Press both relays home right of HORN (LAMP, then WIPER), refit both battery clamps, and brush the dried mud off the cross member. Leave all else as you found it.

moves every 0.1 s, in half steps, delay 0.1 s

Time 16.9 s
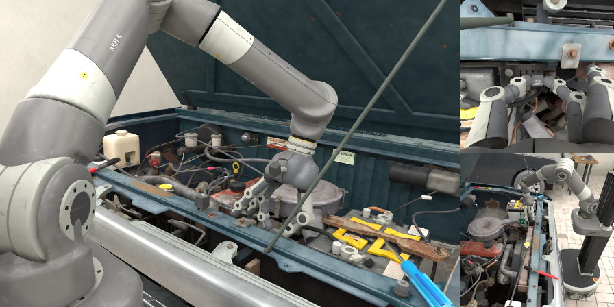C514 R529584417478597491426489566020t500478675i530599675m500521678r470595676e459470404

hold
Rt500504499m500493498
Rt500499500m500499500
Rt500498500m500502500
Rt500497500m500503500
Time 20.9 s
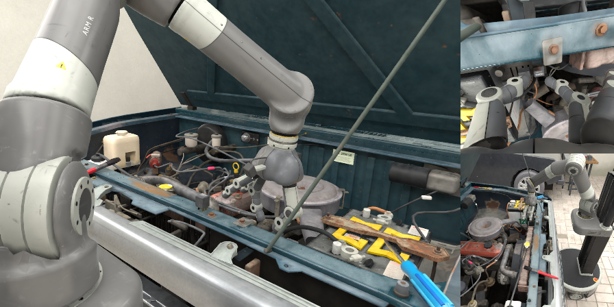C514 R525581421493599509437489577031t500472676i530625657m500526678r470625657e447462395

hold
R497504502
hold
R495504503
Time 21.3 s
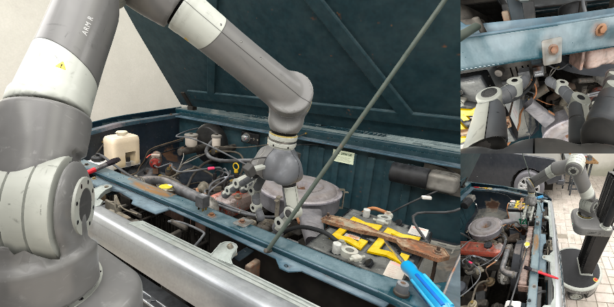C514 R525581421493599509437489577031t500471676i530625657m500526678r470625657e447462395

hold
hold
R497504502
hold
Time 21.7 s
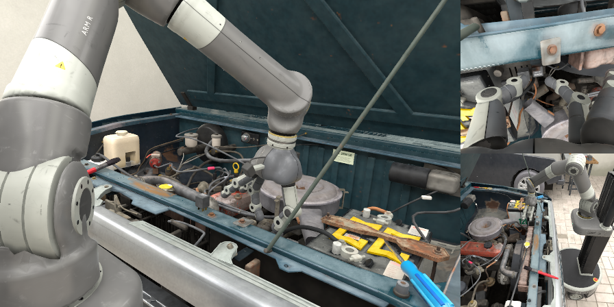C514 R524581421493599509437489576032t500471676i530625657m500526678r470625657e446462395

Rt500501500
hold
hold
hold
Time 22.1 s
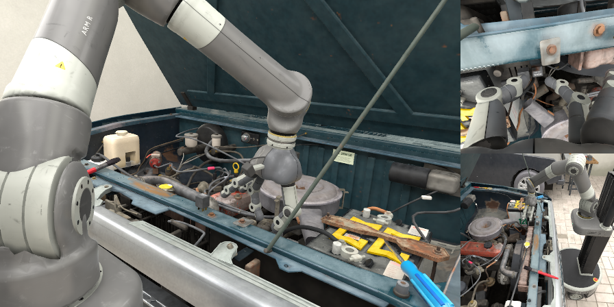C514 R524580421493599509437489576032t500471676i530625657m500526678r470625657e446461395

R497504502
R495504503
hold
hold
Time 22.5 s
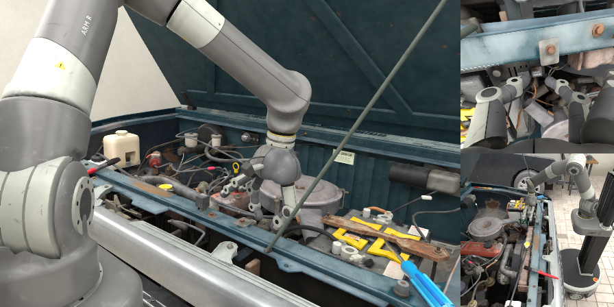C514 R524580421493599509437489576031t500472676i530625657m500526678r470625657e446461395

hold
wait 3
R500504500
R502502499
R502500499
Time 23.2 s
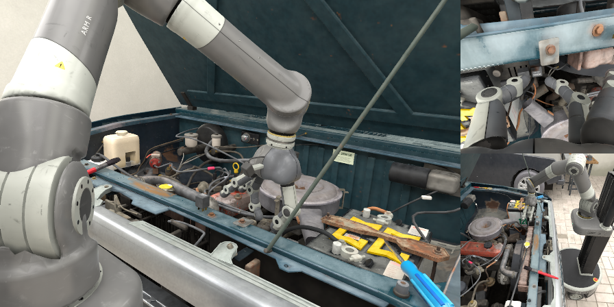C514 R524580421493599509437488576031t500472676i530625657m500526678r470625657e446461395

R503498498
R503498498
R504496495
R504498495
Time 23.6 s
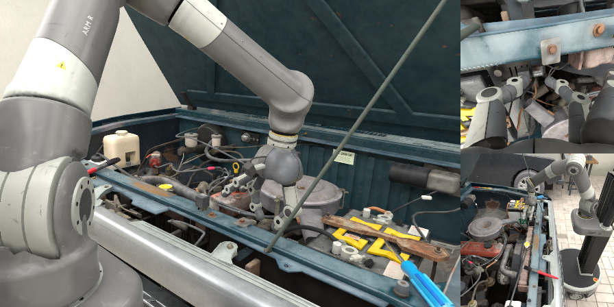C514 R525580421492599509437488576031t500472676i530625657m500526678r470625657e447461395

R506498494
R505500497
hold
hold
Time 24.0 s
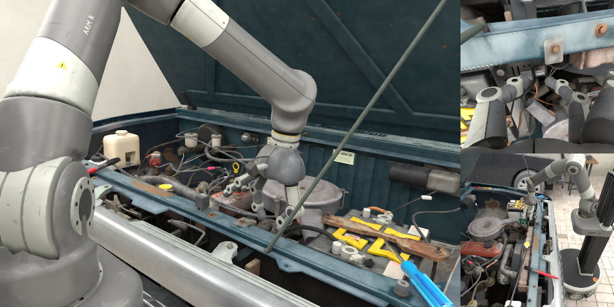C514 R525580420492599509437488576031t500472676i530625657m500526678r470625657e448461395

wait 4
R498502501
R498504501502500499500
R498506501
R498504501
R498504504
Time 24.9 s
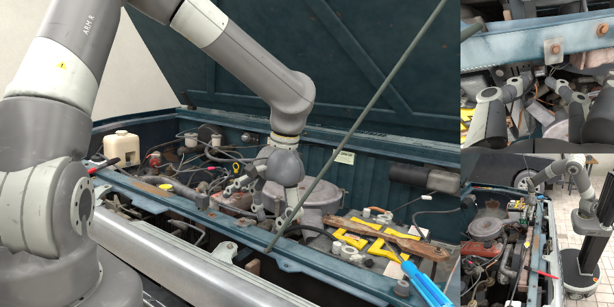C514 R525581420493599510437488576031t500472676i530625657m500526678r470625657e448461395

R496504505
hold
R497502502
R497502502
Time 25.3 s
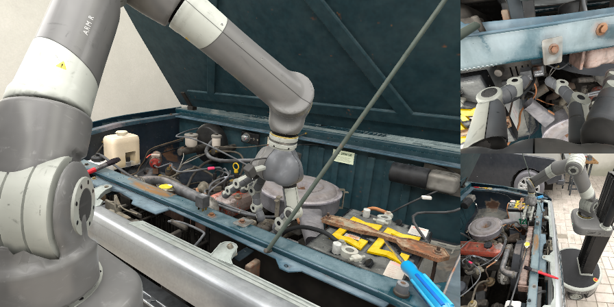C514 R525581421493599510437488576031t500472676i530625657m500526678r470625657e447461395

R497502502
hold
hold
hold
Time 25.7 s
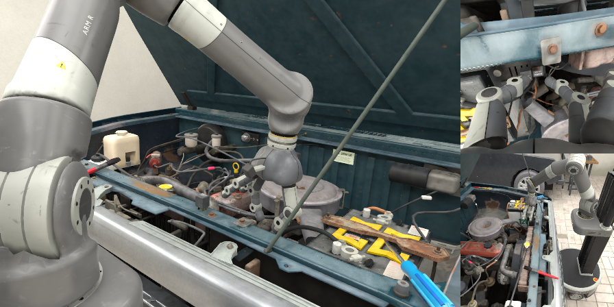C514 R524581421493599510437488576031t500472676i530625657m500526678r470625657e447461395

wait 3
R499504498
R501506497
R502508499t500499500
R500506500
hold
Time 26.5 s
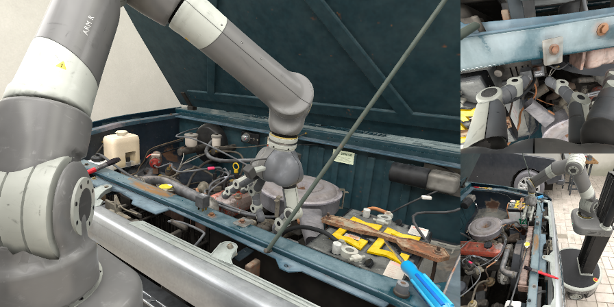C514 R525581421493599510437488576031t500472676i530625657m500526678r470625657e448461395

R498502501
R497498502
R495496503
R495496503
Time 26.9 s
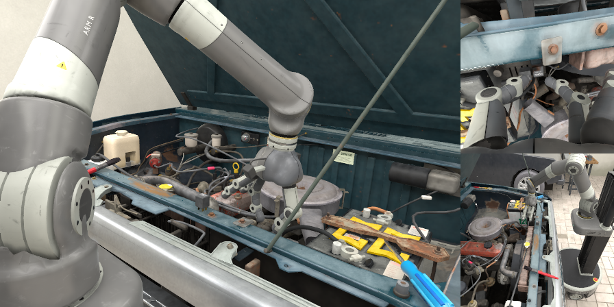C514 R524581421493599510437488576032t500471676i530625657m500526678r470625657e447461394

R497498502
Rt500501500
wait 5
R500502500
R500506500498500501500e500508512
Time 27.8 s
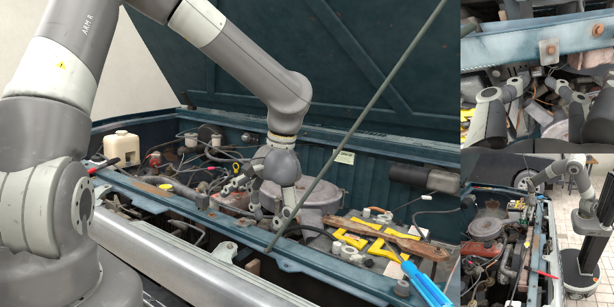C514 R524581421492599510437488576031t500472676i530625657m500526678r470625657e447461394

R500508500e498508513
R498506501
R498508501t500499500
R498510501
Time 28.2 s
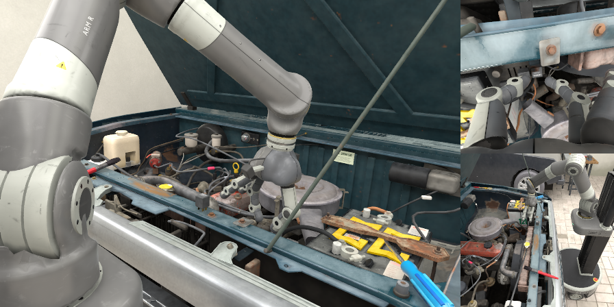C514 R524581421493599509437488577030t500473675i530625657m500526678r470625657e447462396

R498510501t500498501
Rt500497502
Rt500496502
Rt500495502
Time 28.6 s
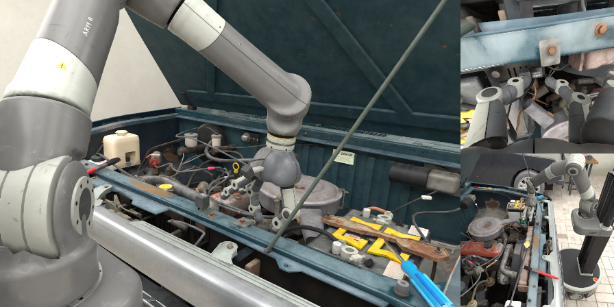C514 R524582422493599509437489577028t500474675i530625657m500526678r470625657e447462396

Rt500495502
Rt500494503
Rt500494503
R498512501t500494503
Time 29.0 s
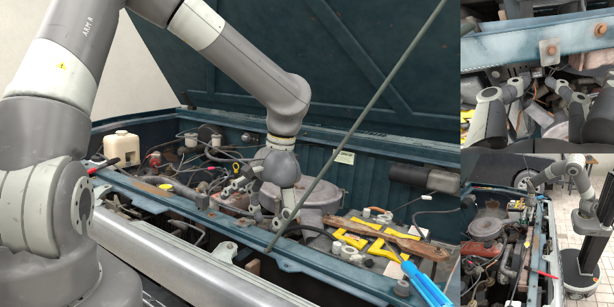C514 R524582422493599509437489577030t500473676i530625657m500526678r470625657e447462396

R498516501t500494502
R498516501
R498518501
R498518501
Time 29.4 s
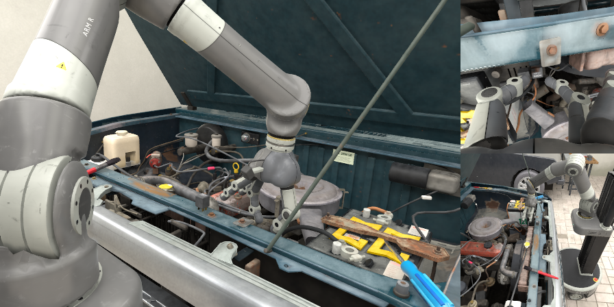C514 R524583421493599508437489577031t500471676i530625657m500526678r470625657e447463397

Rt500495502
R497514502
hold
hold
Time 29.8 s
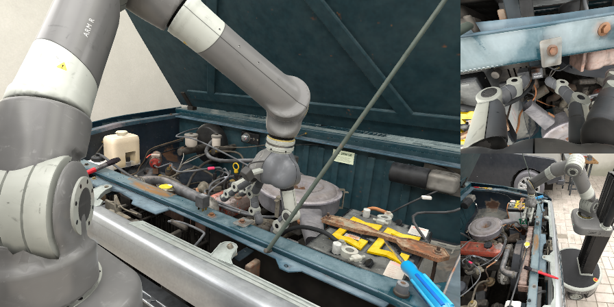C514 R524583422493599508437489577031t500471676i530625657m500526678r470625657e447463397

R498488501t500494502m500501500
R500464500500498504500t500491502m500505500
R504458500493490511500t500491500m500509500e512498497
R503466501484482517500t500500499m500503500e526516519
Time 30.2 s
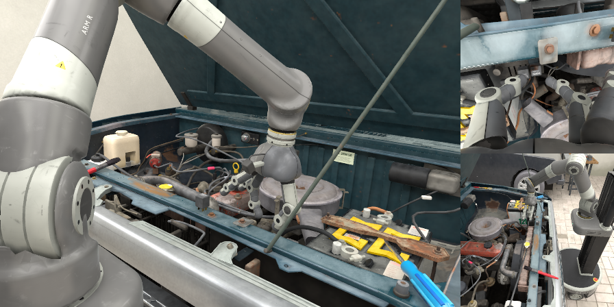C514 R524577421489599506434489575043t500464678i530625657m500530678r470625657e447461395

R503474505481478519500t500495498m500509500e532520525
R502476503480480517500t500491499m500511500
R503484501487488510500m500511500
hold
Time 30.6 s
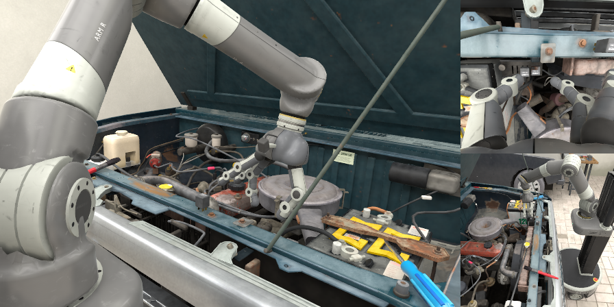C514 R524572422479597491426490566060t500457676i530625657m500541678r470625657e453465399

hold
hold
Rm500501500
Rt500493502i500495504m500507502r500495504
Rt500478505i500485512m500522504r500485512
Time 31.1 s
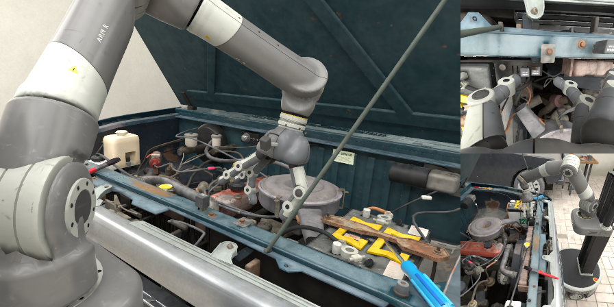C514 R524572422479597491426490566066t500454676i530624657m500543678r470625657e453465399

Rt500462502i500474517m500532502r500474517
Rt500462498i500473516m500539497r500472516
Rt500475496i500479510m500527496r500480510
Ri500489505m500516497r500489505
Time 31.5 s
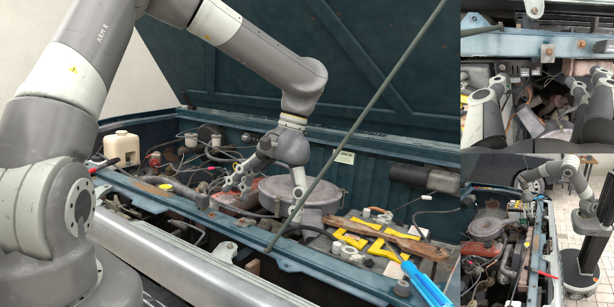C514 R524572422479597491426490566140t500418679i530598675m500581680r470597675e453465399

Rt500492498m500505499r500496502
Rt500494498
R497496499t500501499i500494501m500496500r500495501
R490474499t500511499i500487500m500488500r500488500
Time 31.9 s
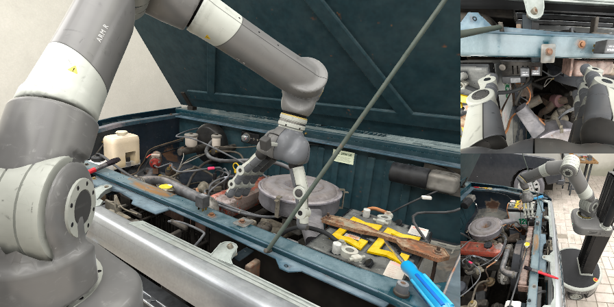C514 R524572422479597491426490566153t500409676i530589678m500589678r470590678e453465399

R476452503m500488500r500488500
R450446510t500510499i500490499m500489499r500490499
R426456517t500508500i500489500m500489500r500490500e450470460
R409478521t500507500i500488500m500489500r500489500e443476465
